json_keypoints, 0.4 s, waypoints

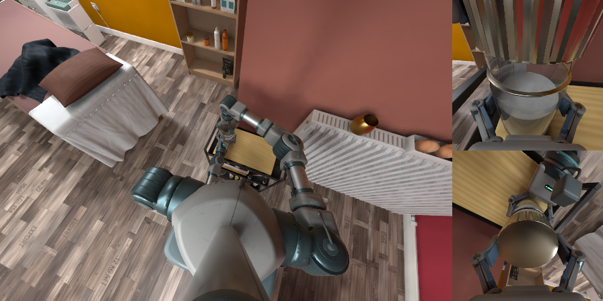R 467 161 963, 2 2 -100, -52 85 0, 91. L 479 161 865, 98 3 -17, 3 -100 0, 92. Base. Camera 40 20 1747, 34 12 -93, 33 -94 0
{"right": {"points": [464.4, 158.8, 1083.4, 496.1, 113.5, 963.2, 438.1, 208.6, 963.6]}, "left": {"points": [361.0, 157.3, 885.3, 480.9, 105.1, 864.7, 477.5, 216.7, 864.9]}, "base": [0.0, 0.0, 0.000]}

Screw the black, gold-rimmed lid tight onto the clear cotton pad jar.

{"right": {"points": [465.9, 160.6, 1063.0, 490.4, 120.3, 942.9, 441.7, 201.8, 943.2]}, "left": {"points": [360.7, 157.5, 884.8, 480.4, 111.6, 864.0, 477.4, 210.6, 864.4]}, "base": [0.0, -0.1, 0.000]}
